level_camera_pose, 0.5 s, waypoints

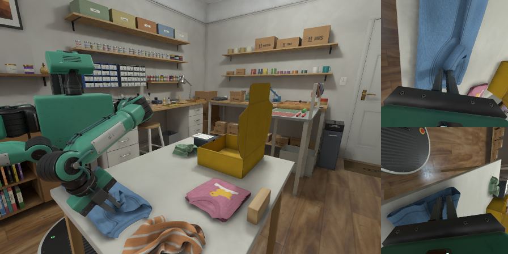R -427 376 682, 42 74 53, 45 -68 58, 10. L -234 369 467, 32 85 41, 54 -52 66, 10. Base. Camera 401, 0 25 97, 100 0 0
R393594420542574553545432558010 L442592367532585541554448566010 B500500500

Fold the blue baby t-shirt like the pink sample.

R393594420542574553545432558020 L441592367532585541554448566020
